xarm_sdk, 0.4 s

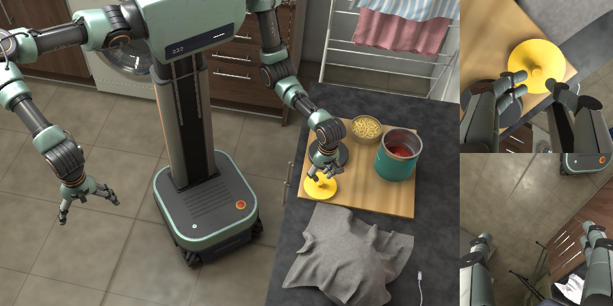R 424 -490 319, 0 0 -100, 0 100 0, 126, tips 0 -75 146, 12 74 147, -12 74 147. L 505 242 79, 0 0 -100, 0 -100 0, 25, tips 0 22 146, 12 -20 146, -12 -20 146. Base. Camera 1257 -454 1525, -54 26 -80, 46 89 -3
right.set_servo_cartesian([423.7, -489.7, 319.2, 179.9, -0.1, 180.0])
right.set_gripper_position(850)
right.move_thumb(0.0, -74.9, 145.6)
right.move_index(11.5, 73.6, 146.7)
right.move_middle(-11.5, 73.6, 146.7)
left.set_servo_cartesian([505.3, 242.4, 79.4, -179.9, 0.1, 0.0])
left.set_gripper_position(167)
left.move_thumb(0.0, 21.6, 145.8)
left.move_index(11.5, -20.4, 146.2)
left.move_middle(-11.5, -20.2, 146.1)
base.move(0.0, 0.0, 0.0)

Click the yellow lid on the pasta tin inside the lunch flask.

right.set_servo_cartesian([423.7, -489.6, 319.4, 179.9, -0.2, 180.0])
left.set_servo_cartesian([506.8, 241.5, 53.1, -179.9, 0.2, 0.0])
left.set_gripper_position(133)
left.move_thumb(0.0, 17.6, 144.8)
left.move_index(11.5, -19.4, 146.1)
left.move_middle(-11.5, -19.2, 146.1)
